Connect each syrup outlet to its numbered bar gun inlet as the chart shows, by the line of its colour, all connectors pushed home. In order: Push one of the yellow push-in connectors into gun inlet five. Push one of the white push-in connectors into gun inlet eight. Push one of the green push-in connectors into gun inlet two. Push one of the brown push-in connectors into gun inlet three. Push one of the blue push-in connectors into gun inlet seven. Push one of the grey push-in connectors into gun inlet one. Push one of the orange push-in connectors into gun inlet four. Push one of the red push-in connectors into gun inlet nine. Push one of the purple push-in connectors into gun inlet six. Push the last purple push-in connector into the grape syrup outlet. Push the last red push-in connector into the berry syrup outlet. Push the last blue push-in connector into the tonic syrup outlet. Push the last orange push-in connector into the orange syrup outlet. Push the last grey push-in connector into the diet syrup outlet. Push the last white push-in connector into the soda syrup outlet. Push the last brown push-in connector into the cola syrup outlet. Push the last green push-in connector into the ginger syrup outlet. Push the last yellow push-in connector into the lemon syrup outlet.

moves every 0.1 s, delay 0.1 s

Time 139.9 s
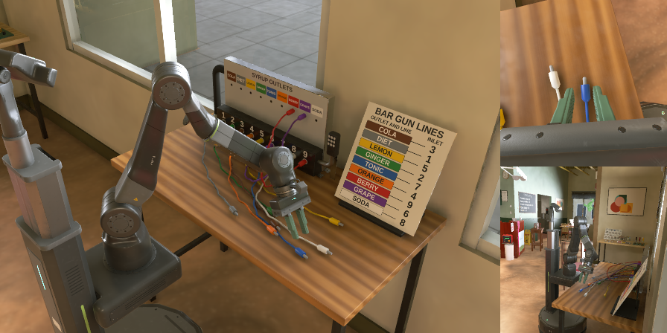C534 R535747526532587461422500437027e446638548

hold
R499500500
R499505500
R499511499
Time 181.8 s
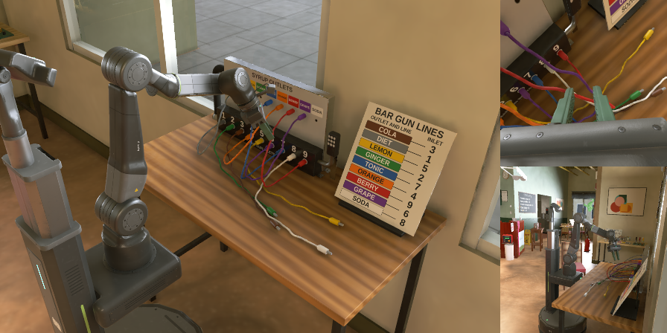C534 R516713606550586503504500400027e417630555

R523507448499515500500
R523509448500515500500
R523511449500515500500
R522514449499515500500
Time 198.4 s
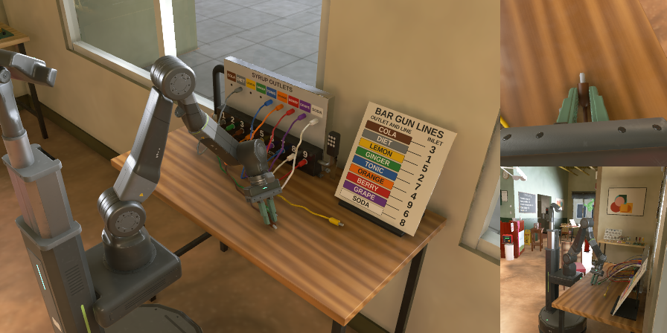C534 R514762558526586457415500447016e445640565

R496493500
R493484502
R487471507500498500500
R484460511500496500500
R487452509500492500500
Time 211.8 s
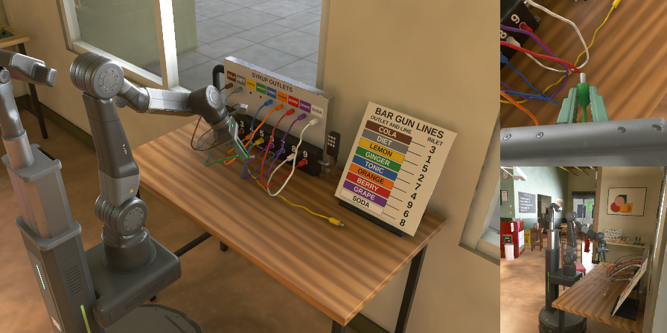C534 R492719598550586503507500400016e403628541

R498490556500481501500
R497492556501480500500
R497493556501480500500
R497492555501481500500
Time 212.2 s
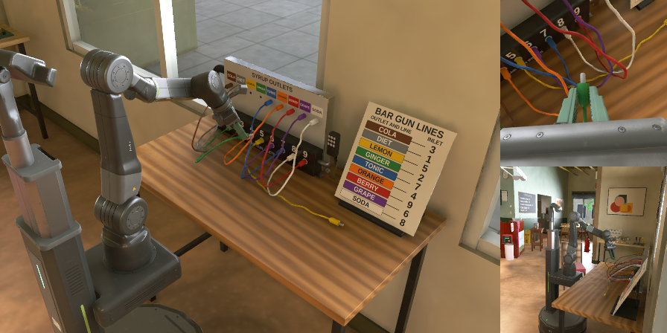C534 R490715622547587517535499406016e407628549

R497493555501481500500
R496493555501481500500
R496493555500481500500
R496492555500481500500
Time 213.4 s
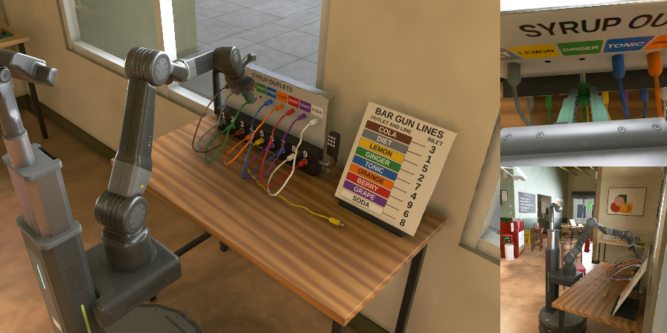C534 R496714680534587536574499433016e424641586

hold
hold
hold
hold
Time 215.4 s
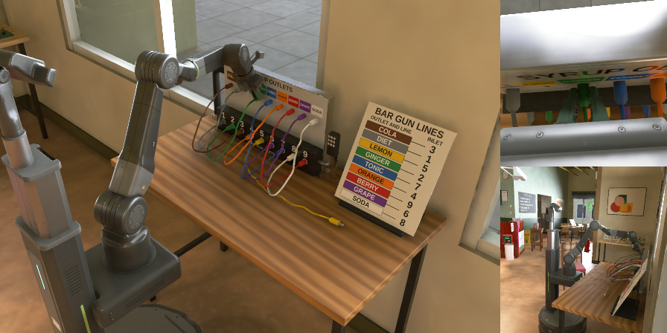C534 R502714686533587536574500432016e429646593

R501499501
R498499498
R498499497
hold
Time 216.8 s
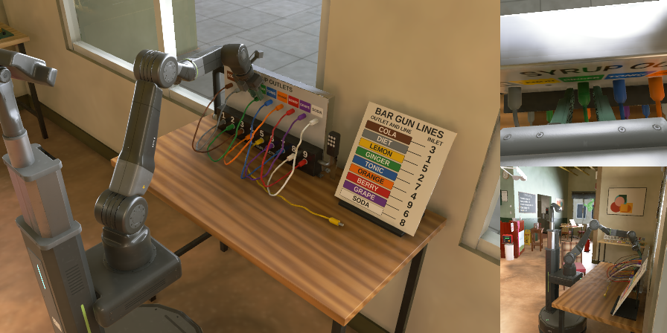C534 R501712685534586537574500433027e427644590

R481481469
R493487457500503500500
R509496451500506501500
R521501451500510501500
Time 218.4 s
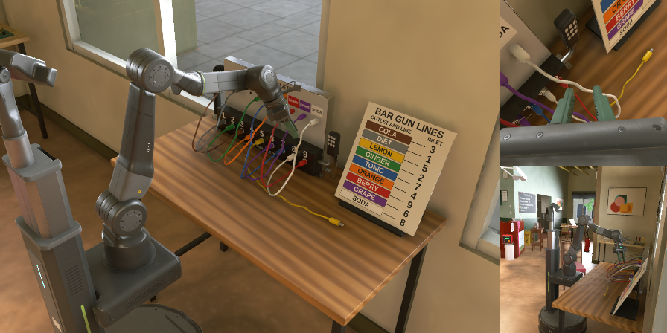C534 R537712608549587500499501400027e431635564

R525517455499519500500
R524521457500519500500
R523524458500518499500
R522528460499518499500
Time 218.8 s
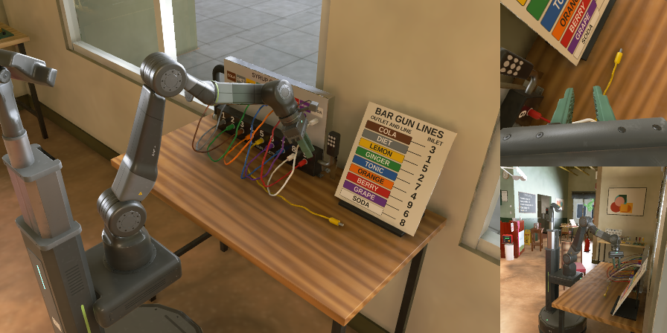C534 R548722589547587486471501404027e441638564

R520530461499519500500
R519533463500518500500
R519534464500517499500
R518533466499513499500
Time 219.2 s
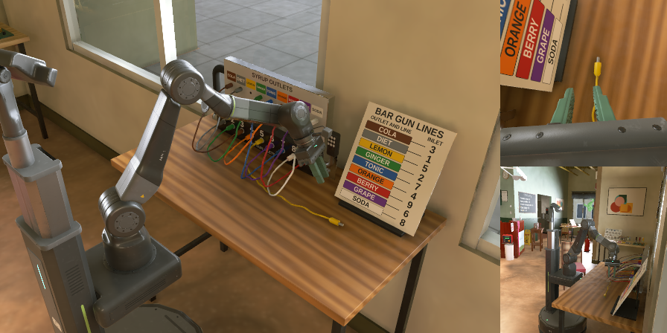C534 R558736573542587474447500415027e454645565

R517531469500509500500
R512524476500505500500
R508515485
R503505493
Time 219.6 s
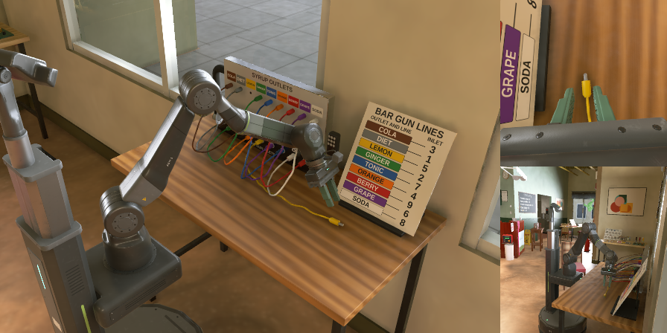C534 R564747562539587470439500420027e463651564

R500501498
hold
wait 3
R498498501
hold
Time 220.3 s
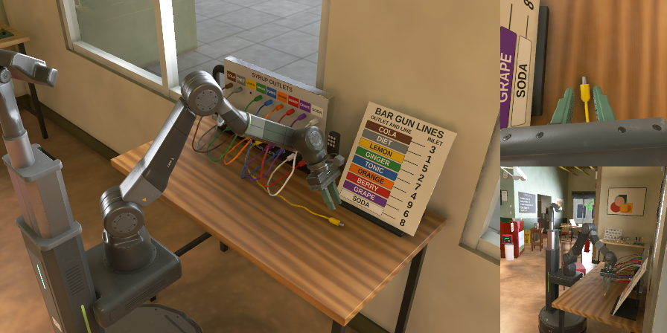C534 R564748562540587470440500420027e463651564

R498498501
hold
hold
hold
R500505499
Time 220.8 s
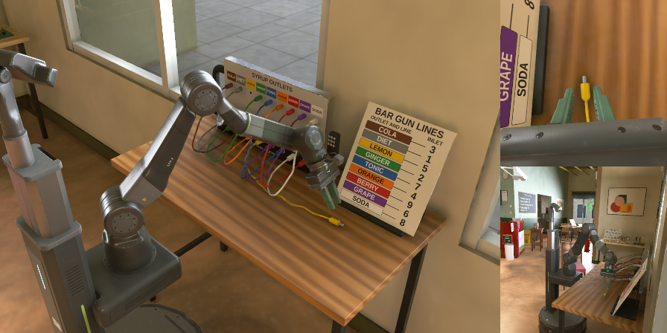C534 R564747562540587470440500420027e463651564

R500512499
R501520498
R501524497
R500522497
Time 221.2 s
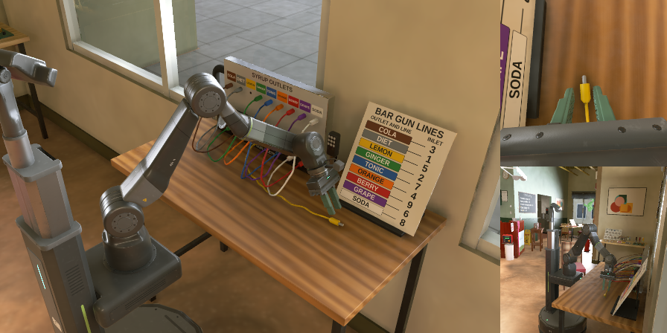C534 R565756561539587470440500420027e467654564

R500516499500500499500
R499512500
R499509500
R499504500
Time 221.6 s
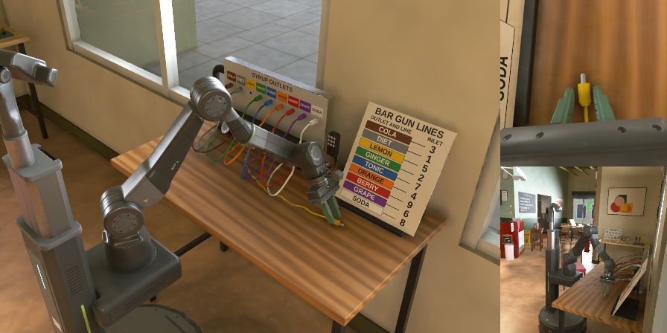C534 R565762561540587470440500420027e470656565

R499501500
hold
R498499500500500500473
hold
R499499500
hold
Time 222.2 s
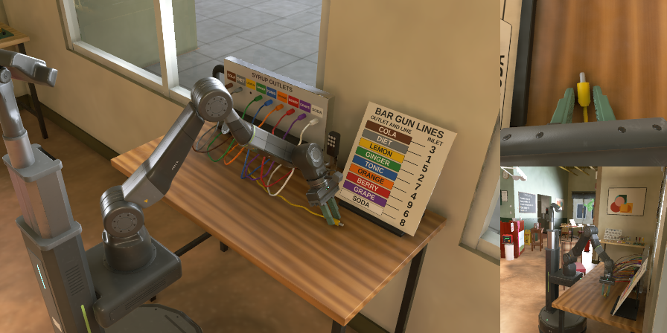C534 R565762561540587470440500420027e470656565

hold
hold
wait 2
R492497495
R484495489
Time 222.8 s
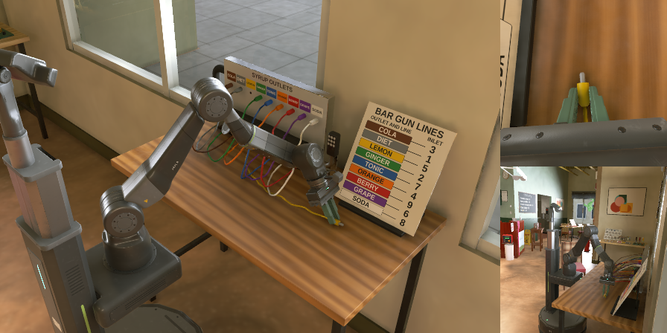C534 R565762561540587470440500420016e469656565

R472492481500499500500
R462490476500497500500
R454488477500494500500
R450488483500492500500
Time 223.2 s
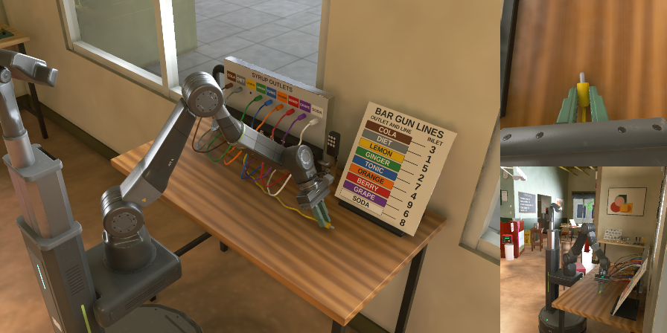C534 R552759552541587471442500418016e458646558

R448488491500490500500
R447487497500488500500
R448484505500486501500
R450481512500486501500
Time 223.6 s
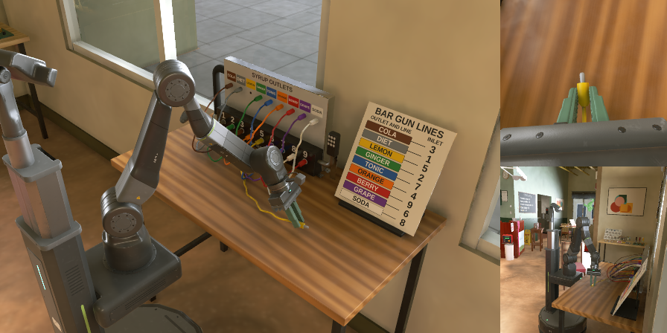C534 R530754549546586478457500410016e439635552

R454478520500486500500
R459476527500486500500
R463474532500486501500
R466473536500486501500
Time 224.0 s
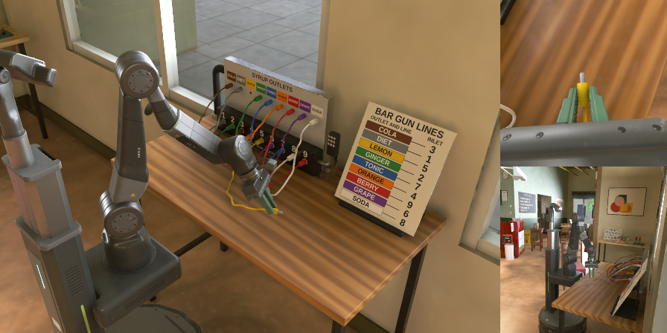C534 R511744558549586488477500403016e416629547

R468472538500486501500
R469473538500486501500
R470474540501486501500
R472475543501486501500
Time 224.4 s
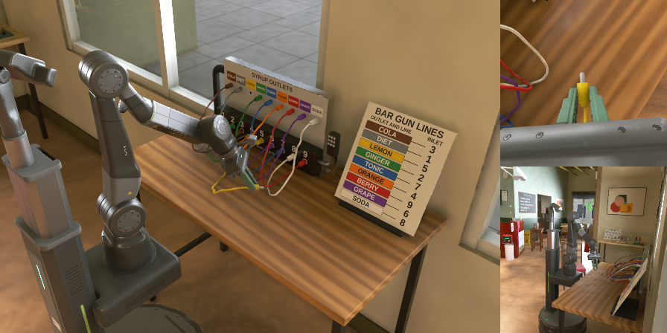C534 R496732573551586498497499400016e400628538

R475476547500486501500
R479478550500486501500
R482482552501486501500
R486484554501486501500
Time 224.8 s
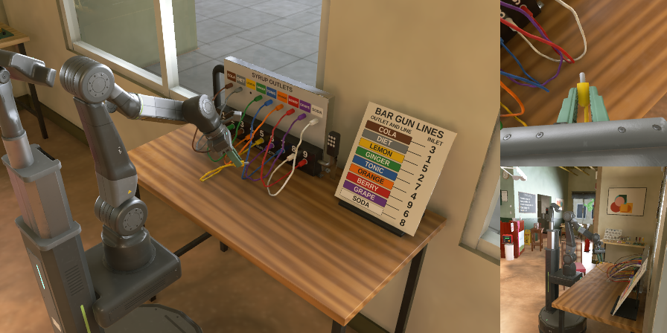C534 R486723593550586508518499402016e398628534

R490486556501486501500
R493489558500485500500
R495491558500485500500
R497492558501486501500
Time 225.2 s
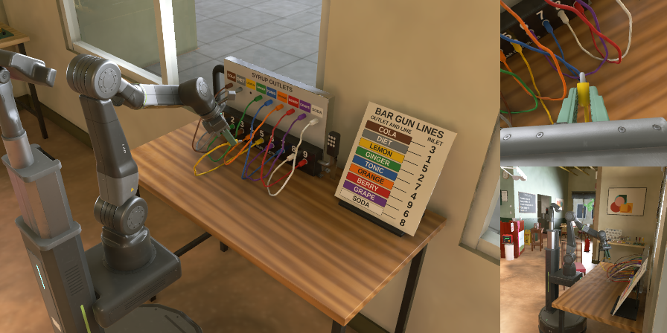C534 R481717616547587518538499408016e403628542

R497492558501486501500
R497492558501486500500
R497492557501486500500
R497492556500486500500
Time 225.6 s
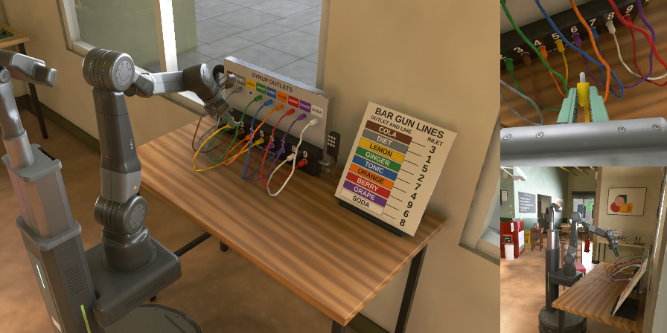C534 R479714641542587528556500417016e408629555

R496492556500487500500
R497492556501489500500
R500494555501491500500
R504497553501494500500
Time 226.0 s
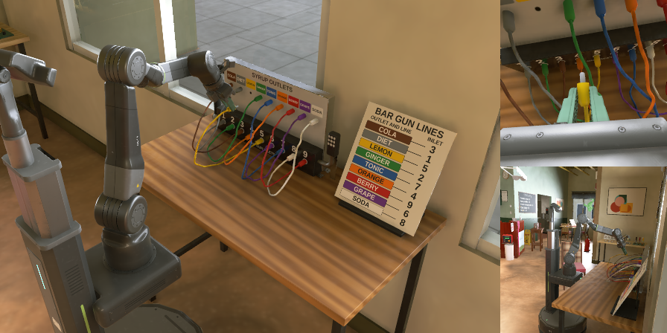C534 R478711665536587534570499429016e413633571

R512503549
R519507543501499500500
R519509530
R514507517
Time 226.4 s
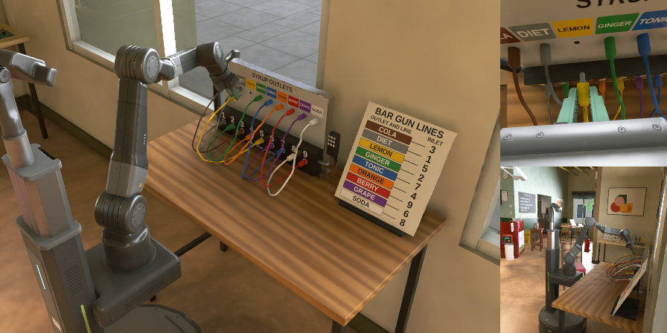C534 R483713686534587536573500431016e419641588

R507502506
hold
hold
hold
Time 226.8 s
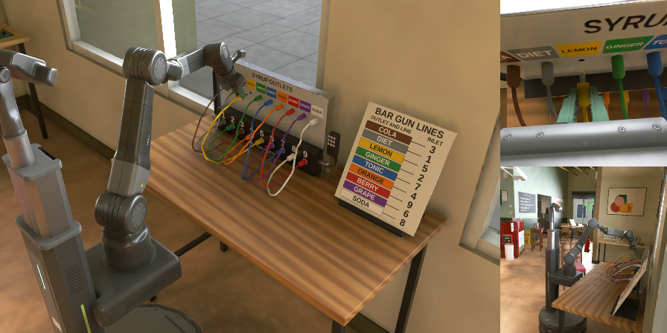C534 R486714689534587536573500431016e420642590

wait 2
R500500498
R501500498
R501499498
hold
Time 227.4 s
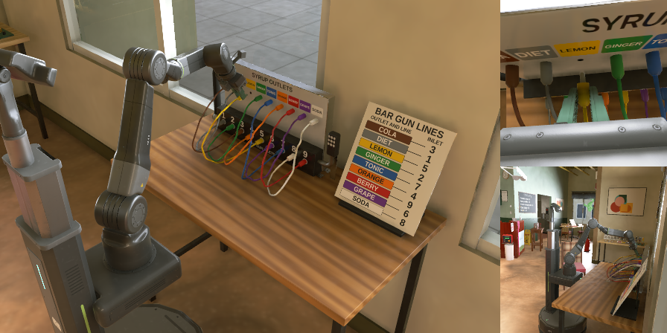C534 R486715688534587536573500431016e421642590

hold
R503499503500499500500
R507498507
R508499508
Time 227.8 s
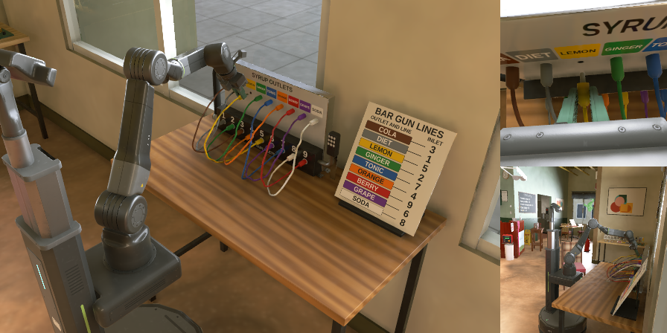C534 R488714690534587537573500432016e422644592

R507499506
R506499506500500500500
R506499506
R506499506
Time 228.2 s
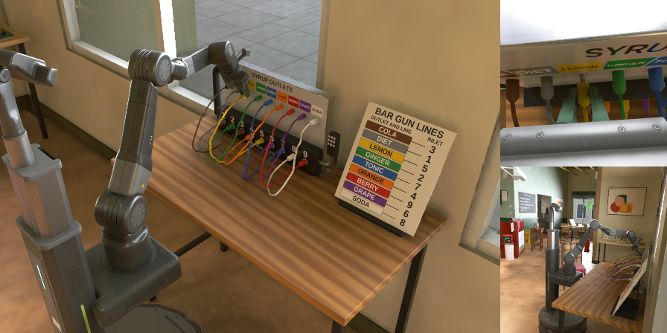C534 R491714693534587536573500432016e423646595

R508499507
R508499507
R508499507
hold
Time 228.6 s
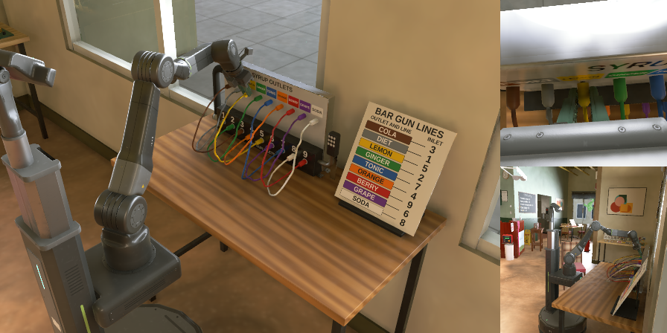C534 R492714695533588535573500432016e425648598

R504499503
R501499500
R499499498
R498499497
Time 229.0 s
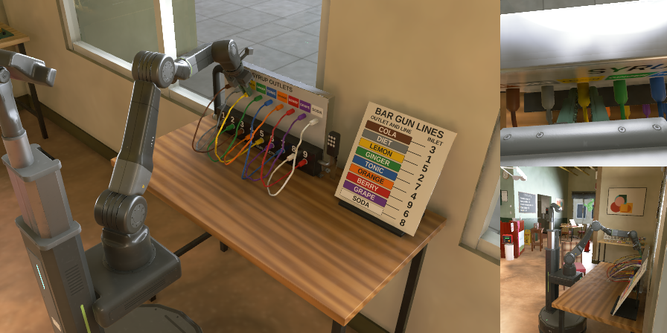C534 R492715695534587536573500432016e425648597

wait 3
R500498498
R500498499500500500511
hold
R500498499500500500500
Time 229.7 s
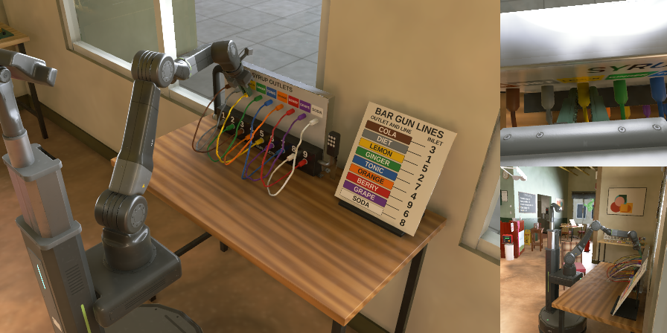C534 R492715695534587536573500432016e425647597

hold
hold
hold
hold
R498494497
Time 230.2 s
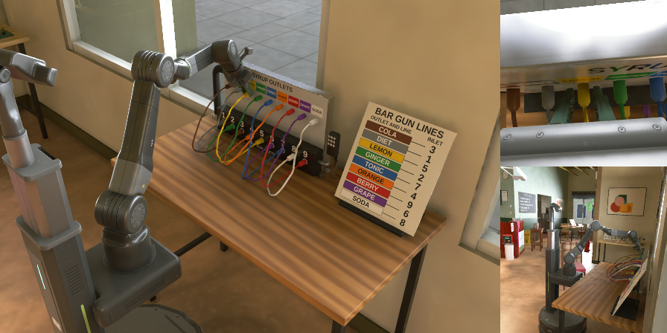C534 R492714695534587536573500432027e425647597

R494487493
R486478485
R479475477500500500505
R473477470
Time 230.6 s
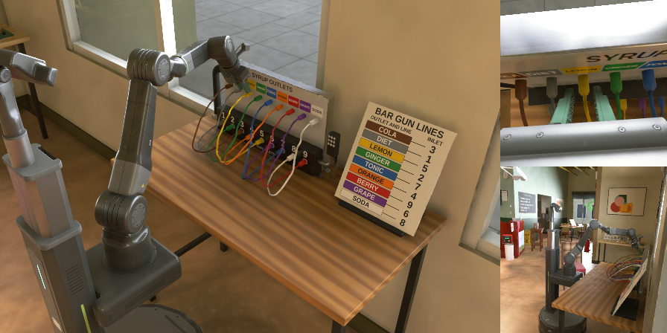C534 R487707690534587536573500432027e421642590

R469482466500500500511
R467485465
R467486465499500500506
R468487466
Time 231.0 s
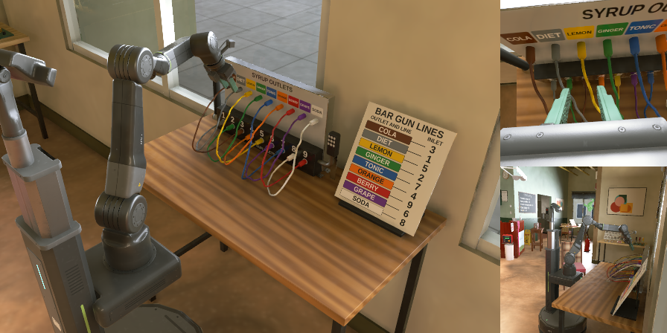C534 R474700675534587537574499432044e412634573

R470487469
R478490476
R487494485
R494497493500500501500
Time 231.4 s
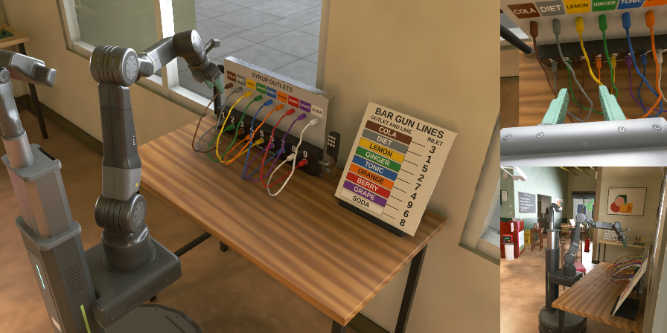C534 R464696665534587536573499432044e407630561

hold
hold
hold
hold
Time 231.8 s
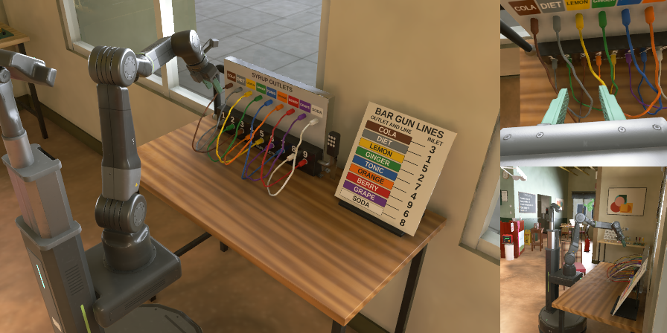C534 R464695664534587536573500432044e407630560

hold
hold
hold
hold
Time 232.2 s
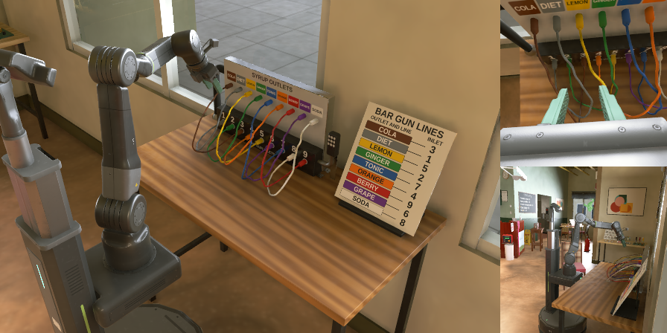C534 R464695664534587536573500432044e407630560

hold
hold
hold
hold
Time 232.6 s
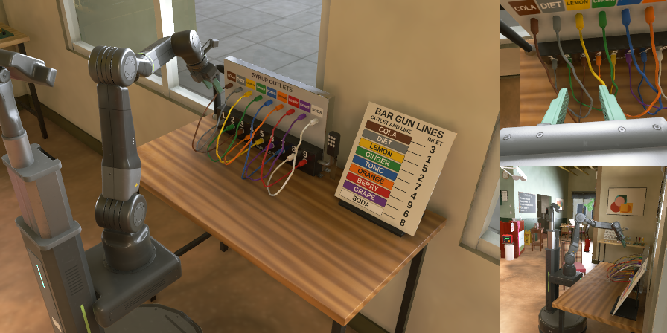C534 R464695664534587536573500432044e407630560

done
